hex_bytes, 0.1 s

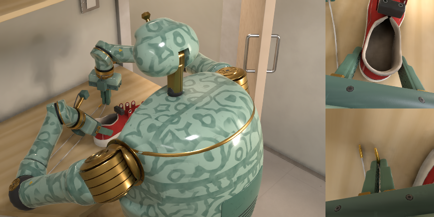R -226 995 1481, -4 100 6, 97 5 -25, 5. L -221 982 1296, 52 67 53, 71 1 -71, 63. Base. Camera 1041, -1 57 82, 100 1 0

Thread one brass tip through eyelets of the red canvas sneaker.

8088087C6878870673FFF800800800800800800833800800800
